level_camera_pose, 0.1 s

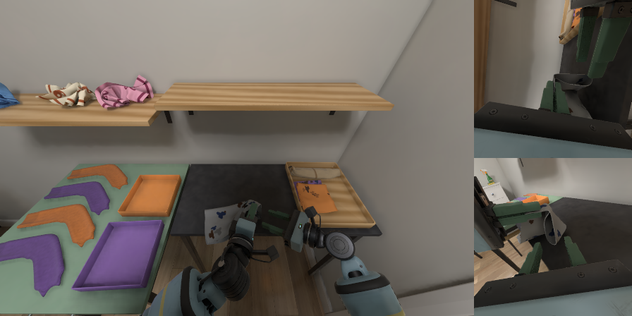R 112 531 269, -81 29 50, 53 2 85, 45. L 56 478 280, 33 18 93, -8 98 -16, 3. Base. Head 0 42. Camera 596, 0 67 74, 100 0 0
R528633317419529550553502585045 L514619320533518593492598484003 B500500500 E500500

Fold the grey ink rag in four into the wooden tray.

L514619320533518593492598484004
